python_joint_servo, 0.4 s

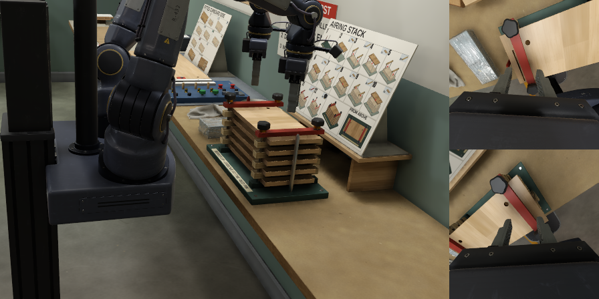R joints -58 37 -58 92 11 69 34, 459 -125 239, 0 0 -100, -53 -85 0, 46. L joints -14 25 9 93 -24 71 7, 458 124 239, 1 0 -100, -40 -92 -1, 44. Torso joints 511. Base. Camera -149 -1287 606, 33 87 -36, 94 -32 8
right.servo_j([-1.020, 0.643, -1.012, 1.609, 0.196, 1.199, 0.585])
right.gripper.move(0.046)
left.servo_j([-0.237, 0.440, 0.150, 1.617, -0.419, 1.244, 0.128])
left.gripper.move(0.044)
torso.move(0.511)
base.move(0.000, 0.000, 0.000)

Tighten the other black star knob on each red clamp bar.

right.servo_j([-0.833, 0.616, -0.774, 1.505, 0.076, 1.224, -0.126])
right.gripper.move(0.047)
left.servo_j([-0.367, 0.368, 0.009, 1.709, -0.355, 1.216, 0.937])
left.gripper.move(0.047)
